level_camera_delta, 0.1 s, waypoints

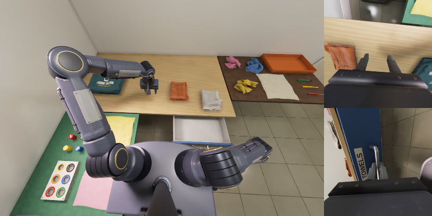R 289 868 134, 4 50 87, -2 87 -50, 10. L -78 612 477, 1 99 14, -100 0 4, 54. Base. Head 3 60. Camera 1545, 0 87 49, 100 0 0

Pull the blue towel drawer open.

R498500497498500501491 L499501499 B500500500 E501500
